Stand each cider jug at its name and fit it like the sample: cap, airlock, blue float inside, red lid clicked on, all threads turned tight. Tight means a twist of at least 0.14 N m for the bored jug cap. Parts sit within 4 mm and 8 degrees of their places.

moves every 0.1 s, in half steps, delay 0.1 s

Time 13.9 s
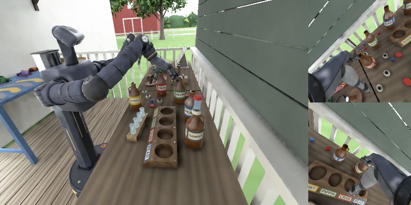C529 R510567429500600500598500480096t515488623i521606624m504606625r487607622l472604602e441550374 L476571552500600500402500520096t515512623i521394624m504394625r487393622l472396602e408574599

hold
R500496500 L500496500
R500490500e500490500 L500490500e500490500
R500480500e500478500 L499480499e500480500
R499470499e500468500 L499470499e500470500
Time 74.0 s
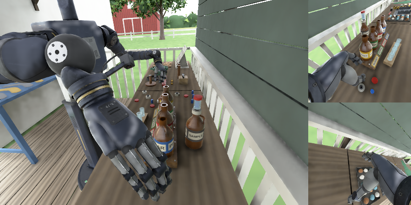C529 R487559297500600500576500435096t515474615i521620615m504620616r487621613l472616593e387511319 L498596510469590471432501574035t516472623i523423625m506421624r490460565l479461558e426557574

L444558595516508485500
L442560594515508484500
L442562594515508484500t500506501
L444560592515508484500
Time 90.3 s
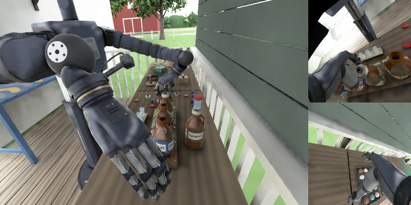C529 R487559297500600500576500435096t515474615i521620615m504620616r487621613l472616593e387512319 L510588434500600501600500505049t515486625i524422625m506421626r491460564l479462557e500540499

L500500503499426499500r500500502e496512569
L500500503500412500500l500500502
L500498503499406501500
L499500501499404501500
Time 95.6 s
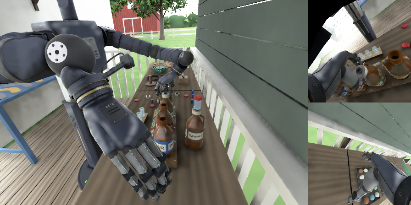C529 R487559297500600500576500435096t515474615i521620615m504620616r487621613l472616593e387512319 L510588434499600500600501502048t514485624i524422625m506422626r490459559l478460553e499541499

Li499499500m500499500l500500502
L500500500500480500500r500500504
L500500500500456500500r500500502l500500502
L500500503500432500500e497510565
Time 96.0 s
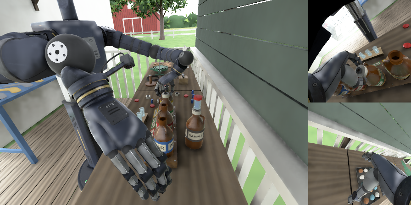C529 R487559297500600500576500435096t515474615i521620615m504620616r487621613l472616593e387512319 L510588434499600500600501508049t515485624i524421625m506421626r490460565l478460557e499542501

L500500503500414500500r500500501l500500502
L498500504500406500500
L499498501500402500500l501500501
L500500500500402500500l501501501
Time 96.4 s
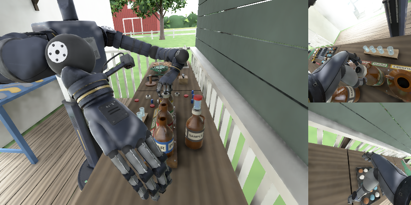C529 R487559297500600500576500435096t515474615i521620615m504620616r487621613l472616593e387512319 L510588435500600501577500564049t515485624i523421625m506421626r490460566l478460559e497545517

L499500499499404499500
L497500500499406499500
L497500500500408500500e478510542
L497500500500408500500e476528522
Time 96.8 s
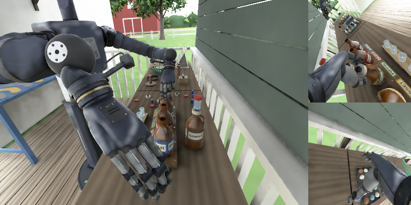C529 R487559297500600500576500435096t515474615i521620615m504620616r487621613l472616593e387512319 L510588434500600500514500599049t515485624i523421625m506421626r490460566l479461560e492547533

L499498499500408500500
L501500499500406500500
L501500499500404500500i500501500m501501500
L501500499500412500500
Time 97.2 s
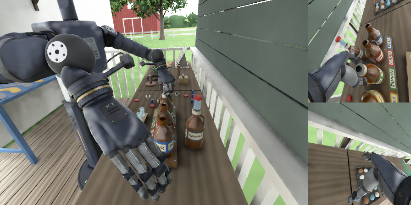C529 R487559297500600500576500435096t515474615i521620615m504620616r487621613l472616593e387512319 L510588434500600500447500585049t515485624i523421625m506421626r490460566l479461560e488553534

L501500499501428499500
L500502500503454500500
L500502500501480501500
hold
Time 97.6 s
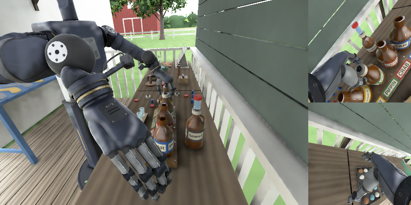C529 R487559297500600500576500435096t515474615i521620615m504620616r487621613l472616593e387512319 L510588434500600499411500546048t515485624i523422625m507422625r490460566l479461560e487560525

hold
hold
L501500499501502499500
L503500497t500496500i500504500m500505500
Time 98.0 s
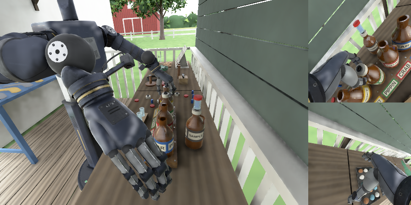C529 R487559297500600500576500435096t515474615i521620615m504620616r487621613l472616593e387512319 L510588434499600500410500544048t515485624i523422625m507422625r490460566l479461560e487560524

Lt500488500i500512500m500512500
hold
Lt500492498i500503499m499503498r500500499l500500499
Lt501478494i499508497m499509495r500500497l500500498
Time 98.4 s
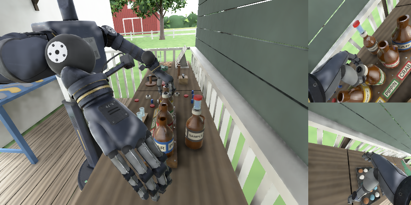C529 R487559297500600500576500435096t515474615i521620615m504620616r487621613l472616593e387512319 L510588434500600500411500545036t515480625i524428626m507428626r490460566l479461560e487560524

Lt503465487i498515495m499515493l501500497
L500498500500502500500t503464486i498518495m499517493r500500497
L500498500500520500500t504463486i498520495m499520493r500500497l501499497
L500498500500542500500m500520493r500500497
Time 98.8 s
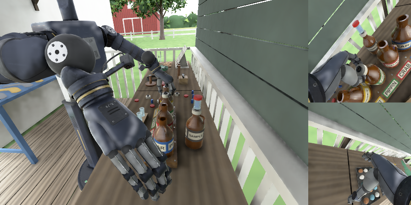C529 R487559297500600500576500435096t515474615i521620615m504620616r487621613l472616593e387512319 L510588434500600500411500546033t515477624i524428625m506428625r490460563l479461557e487560524

L500498500500562500500r500500497l500500498
L500498500500576500500r500500497l500500498
L499498501499580501500
L499498501499580501500r500499498l500499498
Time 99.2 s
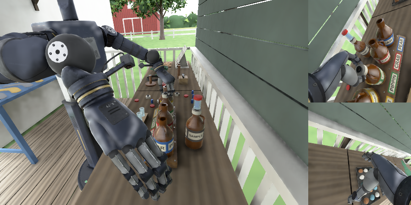C529 R487559297500600500576500435096t515474615i521620615m504620616r487621613l472616593e387512319 L510588434500600501439499579033t515477624i524429625m506428625r491460560l479461554e488555532

L499498499500568500500
L497498500500552500500
L497498500497530500500r499499499l500499499
hold
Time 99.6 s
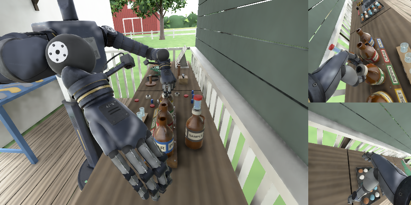C529 R487559297500600500576500435096t515474615i521620615m504620616r487621613l472616593e387512319 L511588434500600501485499599033t515477624i524429625m506429625r491459558l479460552e490549534

hold
Lr500499499l500499499
L497498500501504501500
L497500500501526501500
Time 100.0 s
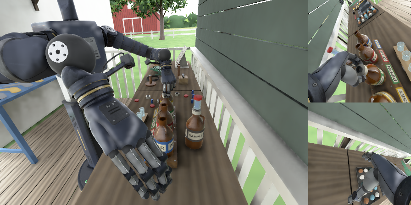C529 R487559297500600500576500435096t515474615i521620615m504620616r487621613l472616593e387512319 L511588434500600500490500599033t515477624i524429625m506429625r490458557l478459551e490549534

L497502500500552500500
L499504501500572500500
L500506500500584500500
L499506499500590500500
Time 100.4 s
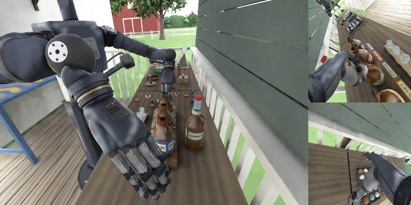C529 R487559297500600500576500435096t515474615i521620615m504620616r487621613l472616593e387512319 L511588434500600500524500597033t515477624i524429625m506429625r490458556l478458551e492548530

L497506500500592500500
L496506501500578500500
L497506503503552500500
L500508506503536500500t500463485i497520494m500517494r500499499
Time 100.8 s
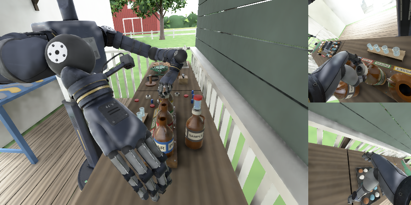C529 R487559297500600500576500435096t515474615i521620615m504620616r487621613l472616593e387512319 L510589433500600499578500563033t518477624i524429625m506429625r490458556l478458551e497547516

L500500503500494500500
hold
hold
hold
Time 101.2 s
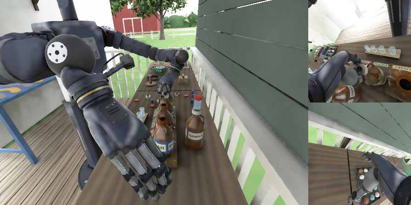C529 R487559297500600500576500435096t515474615i521620615m504620616r487621613l472616593e387512319 L510588433500600500581501559033t516477624i523428625m506429625r490457556l478458551e497547514

hold
L501500501500504500500
L501502501499518499500
L501506501500536500500t500463486m500518493
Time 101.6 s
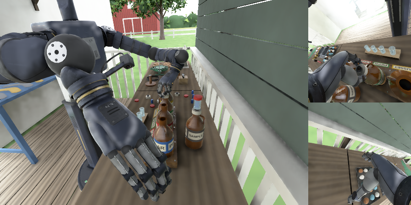C529 R487559297500600500576500435096t515474615i521620615m504620616r487621613l472616593e387512319 L510588433500600500582500558033t516477624i523428625m506429625r490457555l478458551e497546514

L501508501500556500500
L501508501500564500500
L501508501501548499500
L500508503501528499500t494463486i499521494
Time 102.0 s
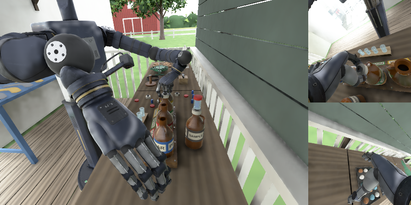C529 R487559297500600500576500435096t515474615i521620615m504620616r487621613l472616593e387512319 L510589433500600499597501525033t521477624i522428625m506430625r490457555l478458551e498544504

L501500501499486501500
Lt492463485m500516494
L501502501
hold
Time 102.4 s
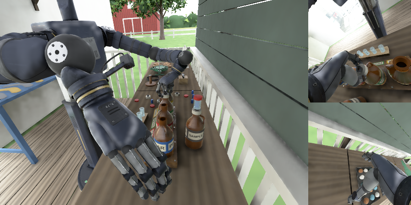C529 R487559298500600500576500435096t515474615i521620615m504620616r487621613l472616593e387512319 L510589434499600499597501525033t516477624i524428625m506429625r490457555l478458551e498545504

hold
Lt499480495i499510498m500510497
L499502499500502500500t503500500i500499500m500501500
Lt504501500i500497500m500499500
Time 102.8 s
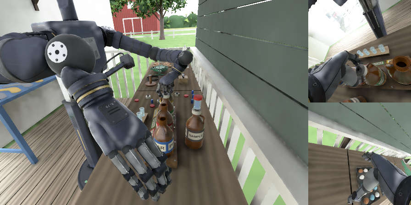C529 R487559297500600500576500435096t515474615i521620615m504620616r487621613l472616593e387512319 L511589433499600499597501525033t512478624i524429625m506428625r490457555l478458551e498545504

Lt503501500i500496500m500497500
Lt502502500i500495500m500496500
Lt501506500i500494500m500494500r500501502l500501501
Li500497500m500496500r500502506l501503503
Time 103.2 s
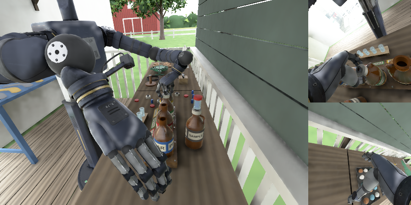C529 R487559297500600500576500435096t515474615i521620615m504620616r487621613l472616593e387512319 L511589433500600499597501524041t515481624i524425625m506426625r490457555l478458551e498545504

L499498501t500503500r500501504l500501504
Lr500503504l500501503
Lt500499500r500501505l500501505
L500488500t499500500i500499500m500499500
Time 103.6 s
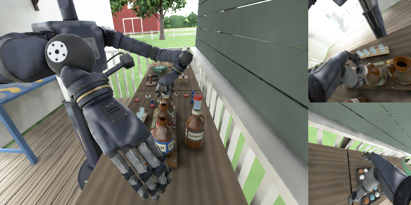C529 R487559297500600500576500435096t515474615i521620615m504620616r487621613l472616593e387512319 L510589433500600499597501524049t516486624i524422625m506422626r490459560l478460554e498545504

L500468500r500499503l501500504
L504446513500494500500r500500502l501500502
L510428534500484500500
L519438564500470500500t500501500i500499500m500499500
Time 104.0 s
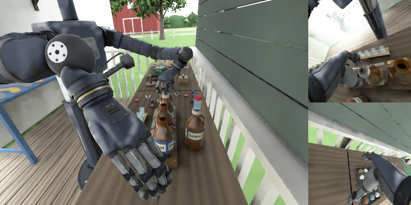C529 R487559297500600500576500435096t515474615i521620615m504620616r487621613l472616593e387512319 L511582434500600499597501526049t515486624i524421625m506421626r490460565l479461559e499542505

L529466596500454500500e490486613
L533494616501444501500e473492633
L535512620501442501500
L535526618500442500500
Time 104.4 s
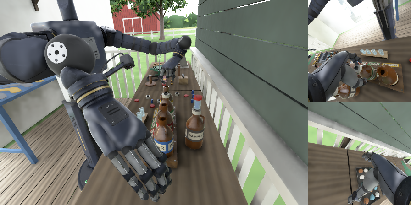C529 R487559297500600500576500435096t515474615i521620615m504620616r487621613l472616593e387512319 L516574453500600499583500555051t515486624i524420625m506420626r490460566l479461560e497539528

L534532613500444500500
L532536612500444500500
L534542613500444500500
L535548612500446500500e443470577
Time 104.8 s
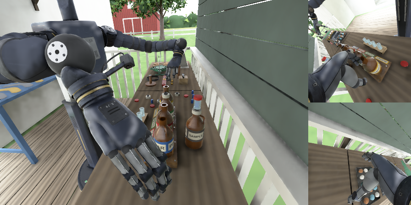C529 R487559297500600500576500435096t515474615i521620615m504620616r487621613l472616593e387512319 L524580479501600499551500586051t515487624i524420625m506420626r490460566l479461560e484538553

L532550609500448500500
L531554607500448500500
L531558605500448500500
L531562602501450499500
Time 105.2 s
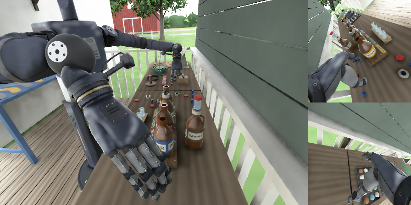C529 R487559297500600500576500435096t515474615i521620615m504620616r487621613l472616593e387512319 L531591503500600499513501599051t515487624i524420625m506420626r490460566l479461560e472532568

L530566600503450500500
L530570597501452501500
L530576595500454500500
L525584586501458499500
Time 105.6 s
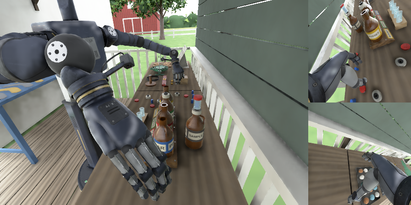C529 R487559297500600500576500435096t515474615i521620615m504620616r487621613l472616593e387512319 L538606526500600500474500597051t515487624i524420625m506420626r490460566l479461560e466530573

L522590575501462499500
L516584556500472500500
L509570530500484500500
L505546512501494499500e509526483
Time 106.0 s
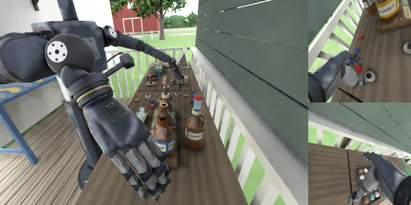C529 R487559297500600500576500435096t515474615i521620615m504620616r487621613l472616593e387512319 L543625543500600500448500585051t515487624i524420625m506420626r490460566l479461560e465539571

L501522501
hold
hold
hold
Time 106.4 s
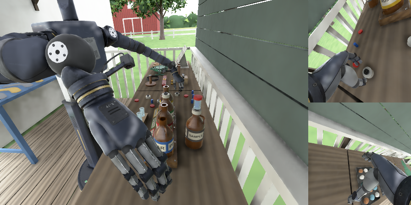C529 R487559297500600500576500435096t515474615i521620615m504620616r487621613l472616593e387512319 L544631544500600500446500584051t515487624i524420625m506420626r490460566l479461560e466542568

hold
L496514501
L491526502
L493534501
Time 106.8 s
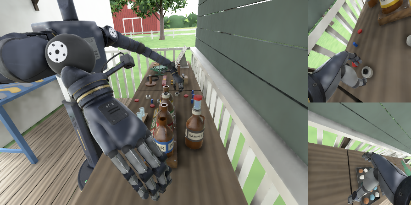C529 R487559297500600500576500435096t515474615i521620615m504620616r487621613l472616593e387512319 L543633544500600500446500584051t515487624i524420625m506420626r490460566l479461560e466543568

L496536501
L497534500
L497526500
hold
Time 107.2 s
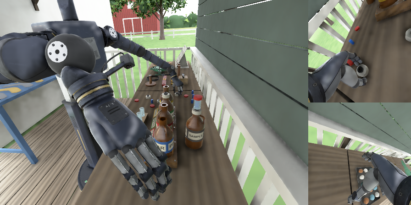C529 R487559297500600500576500435096t515474615i521620615m504620616r487621613l472616593e387512319 L542641545500600500446500584051t515487624i524420625m506420626r490460566l479461560e467548565

L500504500
Lt500495500i499504500m500505500
Lt500488500i499512500m500512500
Lt500488500i500512500m500512500
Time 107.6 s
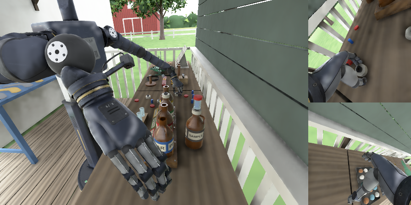C529 R487559297500600500576500435096t515474615i521620615m504620616r487621613l472616593e387512319 L542642545500600500446500584046t515484624i524423625m506423626r490460566l479461560e467550564

Lt500499500i500501500m500501499
Lt501491498i500501499m500502498r500499498l500500499
Lt502481496i499505499m500506497r500500497l500500497
Lt502478495i499509498m499510497
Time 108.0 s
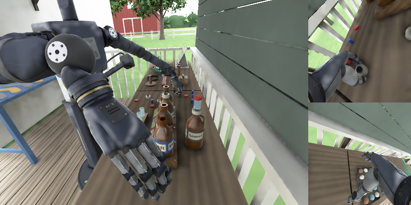C529 R487559297500600500576500435096t515474615i521620615m504620616r487621613l472616593e387512319 L542642545500600500446500584036t515479624i524427625m506427625r490460565l479461559e467550564

Li499510498r500500497l501500497
Lt502479494i498513497m500513496r500500497l501499497
hold
Lr500500497l500500498
